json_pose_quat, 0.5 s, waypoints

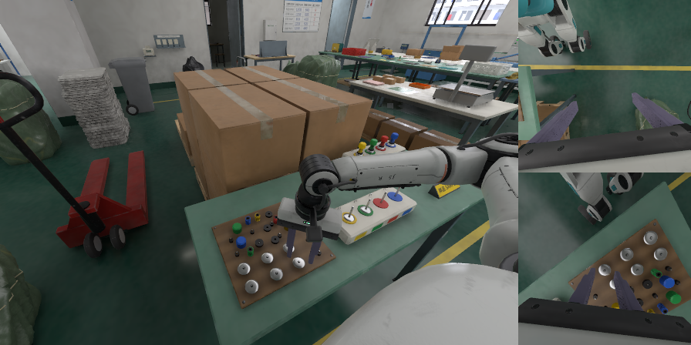R 321 -308 48, 0 0 -100, 81 59 0, 44. L 417 342 281, 0 0 -100, 0 100 0, 128. Base. Camera 141 -50 528, 66 -46 -59, -58 -82 0
{"right": {"position": [0.321, -0.308, 0.048], "rotation": [0.001, 0.452, 0.892, 0.000], "gripper": 0.044}, "left": {"position": [0.417, 0.342, 0.281], "rotation": [0.000, 0.000, 1.000, -0.001], "gripper": 0.128}, "base": [0.000, 0.000, 0.000]}

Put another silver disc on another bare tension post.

{"right": {"position": [0.321, -0.308, 0.019]}}
